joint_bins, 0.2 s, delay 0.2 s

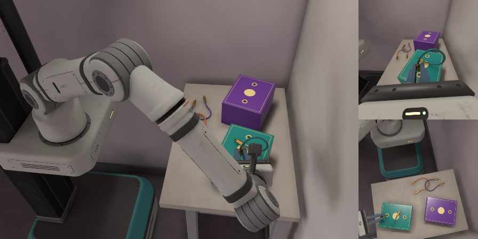R joints 28 55 75 49 99 40, 615 -105 851, -12 91 -40, 99 13 0, 9. Torso joints 375. Camera 575 -630 1498, -15 69 -71, 99 15 -6

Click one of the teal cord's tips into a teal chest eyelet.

128 130 129 128 126 126 0 128
